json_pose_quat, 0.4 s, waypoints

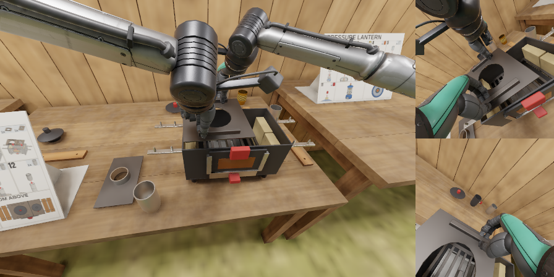R 689 -79 230, 5 0 -100, 100 3 5, 6, tips 15 39 124, 24 59 124, 8 60 125, -10 43 56, -22 42 51. L 533 -12 223, 6 0 -100, -100 -3 -6, 6, tips 15 -37 124, 23 -59 123, 5 -57 125, -10 -43 56, -22 -42 51. Base. Head -3 23. Camera 242 -5 465, 73 -5 -68, -5 -100 2
{"right": {"position": [0.689, -0.079, 0.230], "rotation": [0.015, 0.697, 0.717, 0.017], "gripper": 0.006, "thumb": [0.015, 0.039, 0.124], "index": [0.024, 0.059, 0.124], "middle": [0.008, 0.060, 0.125], "ring": [-0.010, 0.043, 0.056], "little": [-0.022, 0.042, 0.051]}, "left": {"position": [0.533, -0.012, 0.223], "rotation": [0.019, -0.716, 0.698, -0.020], "gripper": 0.006, "thumb": [0.015, -0.037, 0.124], "index": [0.023, -0.059, 0.123], "middle": [0.005, -0.057, 0.125], "ring": [-0.010, -0.043, 0.056], "little": [-0.022, -0.042, 0.051]}, "base": [0.000, 0.000, 0.000], "head": [-0.051, 0.401]}

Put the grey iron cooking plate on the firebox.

{"right": {"position": [0.685, -0.080, 0.224], "rotation": [0.020, 0.706, 0.707, 0.021], "gripper": 0.000, "thumb": [0.020, 0.072, 0.105], "index": [0.021, 0.045, 0.118], "middle": [0.005, 0.040, 0.114], "ring": [-0.010, 0.043, 0.055], "little": [-0.022, 0.041, 0.051]}, "left": {"position": [0.529, -0.010, 0.215], "rotation": [0.020, -0.705, 0.708, -0.023], "gripper": 0.000, "thumb": [0.017, -0.070, 0.107], "index": [0.021, -0.048, 0.119], "middle": [0.005, -0.032, 0.109], "little": [-0.021, -0.041, 0.052]}}
